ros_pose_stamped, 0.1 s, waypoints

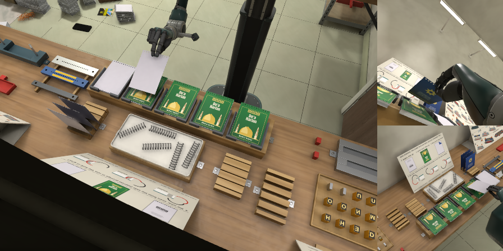R 344 -287 144, 97 1 -25, 25 -2 97, 0, tips 15 41 124, 24 52 125, 7 52 125, -10 43 56, -22 42 51. Base. Camera 935 83 817, -46 -18 -87, -38 93 1
pose: {position: {x: 0.3439, y: -0.2871, z: 0.1440}, orientation: {x: 0.563, y: 0.556, z: 0.438, w: 0.427}}
gripper: {position: 0.0000}
thumb: {thumb_x: 0.0149, thumb_y: 0.0407, thumb_z: 0.1236}
index: {index_x: 0.0236, index_y: 0.0522, index_z: 0.1247}
middle: {middle_x: 0.0067, middle_y: 0.0516, middle_z: 0.1251}
ring: {ring_x: -0.0103, ring_y: 0.0427, ring_z: 0.0559}
little: {little_x: -0.0221, little_y: 0.0421, little_z: 0.0508}
base: {forward: 0.0000, left: 0.0000, turn_left: 0.000}

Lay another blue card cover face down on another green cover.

pose: {position: {x: 0.3458, y: -0.2863, z: 0.1328}, orientation: {x: 0.548, y: 0.544, z: 0.453, w: 0.445}}
thumb: {thumb_x: 0.0150, thumb_y: 0.0508, thumb_z: 0.1198}
index: {index_x: 0.0226, index_y: 0.0483, index_z: 0.1233}
middle: {middle_x: 0.0056, middle_y: 0.0463, middle_z: 0.1226}
ring: {ring_x: -0.0097, ring_y: 0.0415, ring_z: 0.0567}
little: {little_x: -0.0218, little_y: 0.0423, little_z: 0.0505}
base: {forward: 0.0000, left: 0.0000, turn_left: 0.001}
